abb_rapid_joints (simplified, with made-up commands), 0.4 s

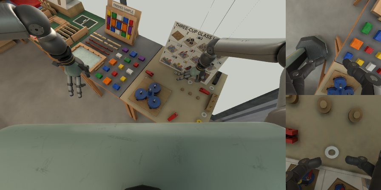R joints 87 43 -125 76 -54 6 50, 561 -370 29, 0 0 -100, 25 97 0, 45, tips 0 -32 129, 23 101 131, 0 31 131, -23 101 131. L joints 119 58 -126 121 -72 7 -43, 447 310 223, 0 0 -100, 97 -22 0, 39, tips 0 29 145, 23 -102 129, 0 -27 146, -23 -102 129. Torso joints 878. Base. Camera 117 -1 722, 42 0 -91, -1 -100 0
T_ROB_R: MoveAbsJ [87.3,43.2,-124.7,76.2,-53.8,6.1,50.3], v10, fine, tool0;
T_ROB_R: g_MoveTo 45.1;
T_ROB_R: Set_thumb [0.0,-32.3,129.1];
T_ROB_R: Set_index [23.0,100.6,131.0];
T_ROB_R: Set_middle [0.0,30.5,130.5];
T_ROB_R: Set_ring [-23.0,100.6,131.0];
T_ROB_L: MoveAbsJ [118.5,57.6,-126.4,120.8,-72.0,6.6,-43.4], v10, fine, tool0;
T_ROB_L: g_MoveTo 38.7;
T_ROB_L: Set_thumb [0.0,29.2,144.6];
T_ROB_L: Set_index [23.0,-102.4,129.2];
T_ROB_L: Set_middle [0.0,-27.2,146.1];
T_ROB_L: Set_ring [-23.0,-102.2,129.0];
Set_torso [878.0];
Set_base [0.0,0.0,0.0];

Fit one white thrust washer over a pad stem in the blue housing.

T_ROB_R: MoveAbsJ [84.7,41.3,-126.5,72.8,-50.2,6.8,50.2], v80, fine, tool0;
T_ROB_R: g_MoveTo 45.0;
T_ROB_R: Set_thumb [0.0,-31.9,129.0];
T_ROB_R: Set_index [23.0,103.6,128.1];
T_ROB_R: Set_middle [0.0,30.8,130.6];
T_ROB_R: Set_ring [-23.0,103.6,128.1];
T_ROB_L: MoveAbsJ [118.6,57.6,-126.4,120.8,-72.1,6.6,-43.4], v10, fine, tool0;
T_ROB_L: g_MoveTo 39.1;
T_ROB_L: Set_thumb [0.0,29.7,144.6];
T_ROB_L: Set_index [23.0,-102.2,129.7];
T_ROB_L: Set_middle [0.0,-28.2,146.0];
T_ROB_L: Set_ring [-23.0,-102.3,128.9];
